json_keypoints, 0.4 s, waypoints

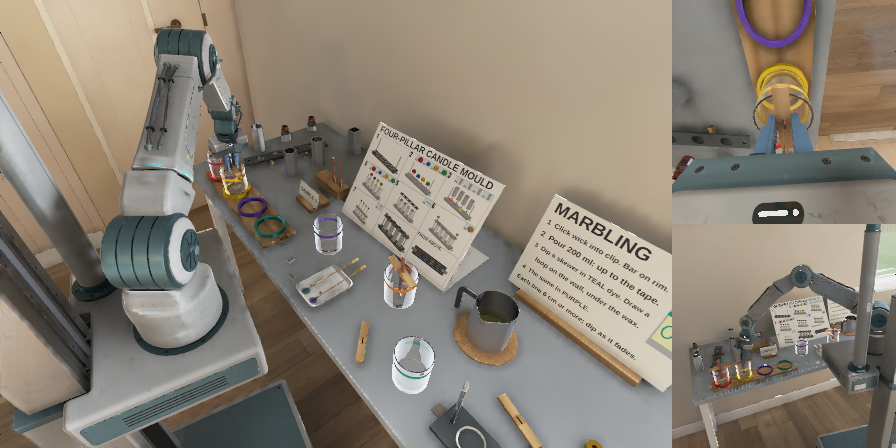R 287 619 115, -4 24 -97, -99 -17 0, 17. Base. Camera 136 -510 784, 32 69 -65, 90 -44 -2
{"arm": {"points": [291.3, 590.0, 231.7, 305.5, 621.8, 115.3, 268.6, 615.5, 115.2]}, "base": [0.0, 0.0, 0.000]}

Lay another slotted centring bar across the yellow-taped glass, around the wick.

{"arm": {"points": [291.2, 590.3, 230.5, 313.7, 623.2, 114.1, 260.6, 614.7, 113.9]}, "base": [-0.1, 0.0, 0.000]}
